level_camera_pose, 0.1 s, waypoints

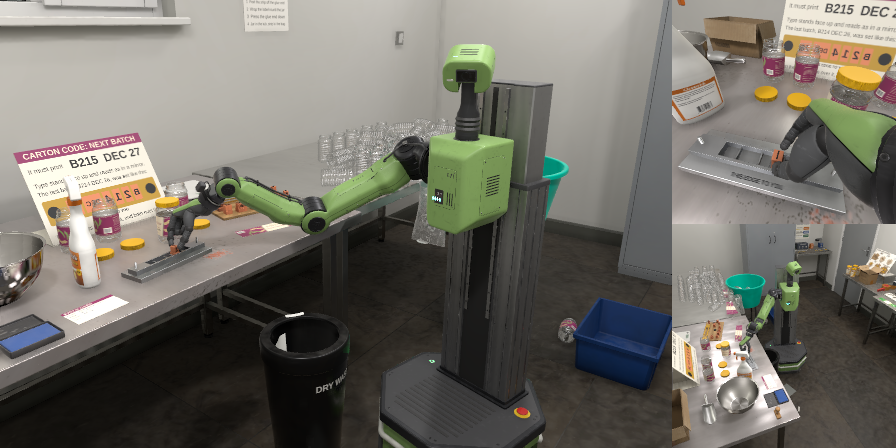R -445 563 1451, -27 87 -40, -81 2 59, 10, tips 14 29 125, 15 65 125, 7 43 70, -10 40 65. Base. Camera 614, 0 33 94, 100 1 0
R389641613473587460419502559010t500500500i500500500m500500500r500500500 B500500500

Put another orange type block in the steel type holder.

R389634617473587459419502558010i499500501m500500502 B500500499
